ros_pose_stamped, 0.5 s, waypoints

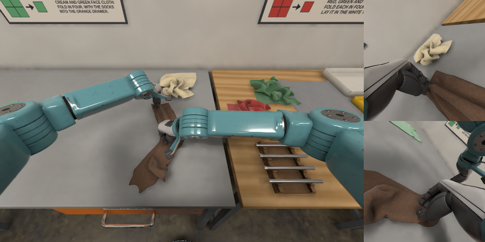R 476 47 838, 0 0 -100, 77 64 0, 13, tips 15 33 124, 21 60 125, 4 61 125. L 672 109 849, 7 0 -100, -100 4 -7, 0, tips 11 -40 125, 21 -48 125, 4 -52 125. Base. Head 0 49. Camera 163 0 1318, 66 0 -75, 0 -100 0
right_pose: {position: {x: 0.4756, y: 0.0467, z: 0.8378}, orientation: {x: 0.423, y: 0.906, z: 0.001, w: 0.001}}
right_gripper: {position: 0.0126}
right_thumb: {thumb_x: 0.0153, thumb_y: 0.0329, thumb_z: 0.1241}
right_index: {index_x: 0.0210, index_y: 0.0599, index_z: 0.1252}
right_middle: {middle_x: 0.0041, middle_y: 0.0611, middle_z: 0.1249}
left_pose: {position: {x: 0.6722, y: 0.1088, z: 0.8494}, orientation: {x: -0.694, y: 0.719, z: -0.026, w: 0.025}}
left_gripper: {position: 0.0000}
left_thumb: {thumb_x: 0.0107, thumb_y: -0.0397, thumb_z: 0.1248}
left_index: {index_x: 0.0211, index_y: -0.0476, index_z: 0.1247}
left_middle: {middle_x: 0.0039, middle_y: -0.0519, middle_z: 0.1254}
base: {forward: 0.0000, left: 0.0000, turn_left: 0.000}
head: {pan: 0.001, tilt: 0.850}

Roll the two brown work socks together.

right_pose: {position: {x: 0.4751, y: 0.0464, z: 0.8362}, orientation: {x: 0.423, y: 0.906, z: 0.000, w: 0.000}}
right_gripper: {position: 0.0130}
right_thumb: {thumb_x: 0.0153, thumb_y: 0.0320, thumb_z: 0.1243}
right_index: {index_x: 0.0210, index_y: 0.0594, index_z: 0.1251}
right_middle: {middle_x: 0.0041, middle_y: 0.0606, middle_z: 0.1248}
left_pose: {position: {x: 0.6742, y: 0.1065, z: 0.8573}, orientation: {x: -0.706, y: 0.707, z: -0.031, w: 0.032}}
left_gripper: {position: 0.0001}
left_thumb: {thumb_x: 0.0207, thumb_y: -0.0814, thumb_z: 0.1016}
left_index: {index_x: 0.0180, index_y: -0.0223, index_z: 0.1099}
left_middle: {middle_x: 0.0047, middle_y: -0.0378, middle_z: 0.1172}
base: {forward: -0.0002, left: 0.0000, turn_left: 0.000}
